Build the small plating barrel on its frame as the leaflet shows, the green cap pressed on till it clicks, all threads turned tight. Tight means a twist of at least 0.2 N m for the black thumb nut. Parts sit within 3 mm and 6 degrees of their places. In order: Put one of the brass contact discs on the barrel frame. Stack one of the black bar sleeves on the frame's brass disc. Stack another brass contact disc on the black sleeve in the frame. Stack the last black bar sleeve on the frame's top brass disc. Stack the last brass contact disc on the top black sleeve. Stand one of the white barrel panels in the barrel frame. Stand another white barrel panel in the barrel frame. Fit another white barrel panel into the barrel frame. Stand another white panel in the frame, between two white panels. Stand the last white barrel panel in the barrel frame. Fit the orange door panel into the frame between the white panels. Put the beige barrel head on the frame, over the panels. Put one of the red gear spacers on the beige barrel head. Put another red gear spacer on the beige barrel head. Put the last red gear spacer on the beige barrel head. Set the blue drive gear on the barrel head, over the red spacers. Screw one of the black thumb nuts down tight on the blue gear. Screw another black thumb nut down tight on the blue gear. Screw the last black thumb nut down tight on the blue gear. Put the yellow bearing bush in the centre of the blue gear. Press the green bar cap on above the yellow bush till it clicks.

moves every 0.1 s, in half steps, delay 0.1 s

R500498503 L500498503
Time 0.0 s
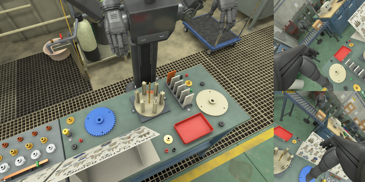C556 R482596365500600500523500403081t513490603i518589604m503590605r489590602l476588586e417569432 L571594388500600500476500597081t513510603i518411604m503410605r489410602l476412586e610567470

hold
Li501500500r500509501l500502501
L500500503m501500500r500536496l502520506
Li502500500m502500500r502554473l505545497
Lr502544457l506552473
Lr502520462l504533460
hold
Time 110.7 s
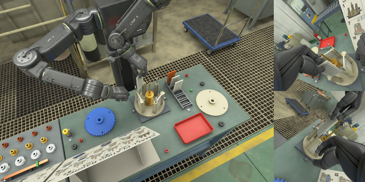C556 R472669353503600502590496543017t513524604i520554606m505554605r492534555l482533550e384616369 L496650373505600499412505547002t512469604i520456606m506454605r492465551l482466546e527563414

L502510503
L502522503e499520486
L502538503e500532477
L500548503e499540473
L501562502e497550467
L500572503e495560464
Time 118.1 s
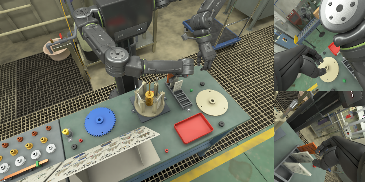C556 R546675393528595513460500592017t513524604i520554606m505554605r492534555l482533550e473617364 L570647381500600500460500592017t513476605i519446606m506446605r492466555l482467550e600587466

R497534502e503538508
R497528502t500503500i500496500m500497500e502530506
R498518501t500505500i500494500m500495500
Ri500494500
Rt500504500i500494500m500495500
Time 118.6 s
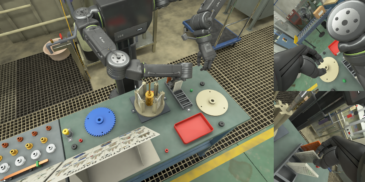C556 R546680393528595513460500592010t513528604i520550606m505550605r492534555l482533550e474621365 L570647381500600500460500592017t513476605i519446606m506446605r492466555l482467550e600587466

Rt500504500i500494500m500495500
R496500501t500504500i500494499m500495500
Ri500496499m500495500
Rt500504499m500499499
Rt501506498i499497499r500500498l501501498
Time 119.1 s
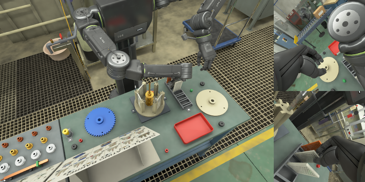C556 R546680393528595513460500592002t512530605i520545606m505545606r492534555l482533550e474622365 L570647381500600500460500592017t513476605i519446606m506446605r492466555l482467550e600587466

R497496500
R497482500t501505498m500499499r500500497
R498460501l500500498
R497432502e502450493
R497408502r500501498e498434491
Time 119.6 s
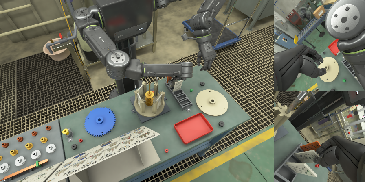C556 R546677393528595513460500592002t513531604i520545606m505546605r492534552l482533547e473621365 L570647381500600500460500592017t513476605i519446606m506446605r492466555l482467550e600587466

R496394501e498420491
R496388501e498414497
R496392501e497424500
R491402502500502500500e492434499
R471418502500506500500e470448488
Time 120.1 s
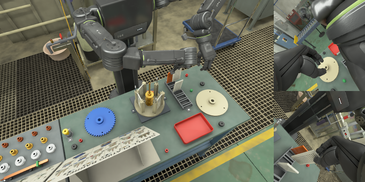C556 R546657393529595512461500592002t513531604i520545606m505546605r492535551l482533547e472606363 L570647381500600500460500592017t513476605i519446606m506446605r492466555l482467550e600587466

R448430502500510500500e446454476
R424436500500514500500e422456467
R410438498500518500500e405458465
R401438496501520502500e394460468
R399438490501520502500e388464473
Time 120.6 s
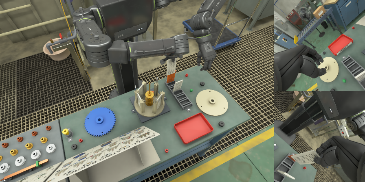C556 R535643393530595509468501595002t513531604i520545606m505546605r492535551l482533547e461595359 L570647381499600500460500592017t513476605i519446606m506446605r492466555l482467550e600587466

R399440480501520502500e386466480
R401440470501520502500e386470487
R406442456503520500500e388476493
R413444443501520502500e398482498
R427450428500520500500e410490501
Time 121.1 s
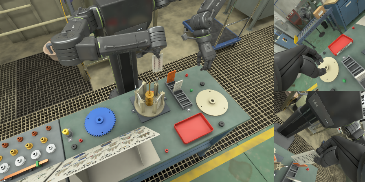C556 R516632387531595505482500598002t513531604i520545606m505546605r492535551l482533547e439588355 L570647381499600500460500592017t513476605i519446606m506446605r492466555l482467550e600587467

R438456414500520500500e427494503
R453464403500520500500e445496504
R467474394501520502500e465480510
R480490389501520502500e484470512
R490508389498522501500e501466512
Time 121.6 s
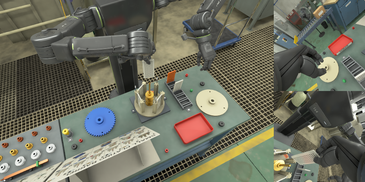C556 R506624369531595502495499600002t513531604i520545606m505546605r492535551l482533547e424586355 L570647381500600500460500592017t513476605i519446606m506446605r492466555l482467550e600587467

R497532398498522501500e511484504
R500556414498520501500e512508496
R499582440498516501500e509534488
R499598463497514500500e501550484
R498596484e499550486
